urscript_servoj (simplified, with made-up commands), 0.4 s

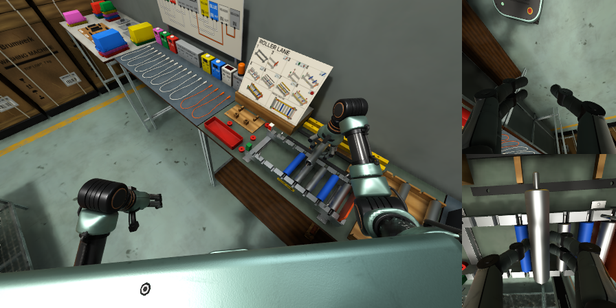R joints 21 29 89 29 -110 139, 506 -414 130, 0 0 -100, -76 -65 0, 25, tips 0 -20 144, 12 22 146, -12 22 146. L joints -19 19 140 17 -107 -66, 330 269 129, 21 0 -98, -15 99 -3, 36, tips 0 27 145, 12 -26 146, -12 -26 147. Torso joints 891. Base. Camera 124 -7 731, 55 -4 -83, -8 -100 0
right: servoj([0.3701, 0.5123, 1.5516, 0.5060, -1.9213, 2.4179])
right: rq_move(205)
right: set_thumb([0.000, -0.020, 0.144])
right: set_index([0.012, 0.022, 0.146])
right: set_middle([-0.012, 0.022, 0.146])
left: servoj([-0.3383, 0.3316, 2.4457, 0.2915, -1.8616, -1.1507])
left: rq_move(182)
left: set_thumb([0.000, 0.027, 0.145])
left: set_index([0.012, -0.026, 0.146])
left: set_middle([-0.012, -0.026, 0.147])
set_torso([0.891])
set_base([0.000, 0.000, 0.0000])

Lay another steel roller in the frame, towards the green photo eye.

right: servoj([0.4962, 0.2255, 1.4741, 0.2125, -1.9690, 2.4037])
right: rq_move(234)
right: set_thumb([0.000, 0.011, 0.127])
right: set_index([0.012, -0.004, 0.135])
right: set_middle([-0.012, -0.006, 0.134])
left: servoj([-0.3402, 0.3356, 2.4464, 0.2955, -1.8589, -1.1473])
